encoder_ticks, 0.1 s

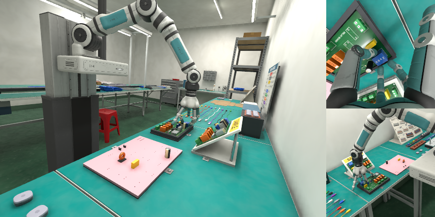R joints -24 57 87 1 35 24, 594 239 33, -1 1 -100, 100 -1 -1, 38, tips 0 -27 146, 112 -36 130, 16 22 146, -16 22 146, -110 -36 132. Torso joints 781. Base. Camera 850 -522 275, -47 86 -22, 86 50 9
1777,2701,3043,2059,2449,2317,38,0,-27,146,112,-36,130,16,22,146,-16,22,146,-110,-36,132,781,0,0,2048

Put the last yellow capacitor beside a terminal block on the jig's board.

1781,2669,3064,2048,2458,2343,39,0,-26,146,112,-36,130,16,21,146,-16,22,147,-112,-37,129,781,0,0,2048
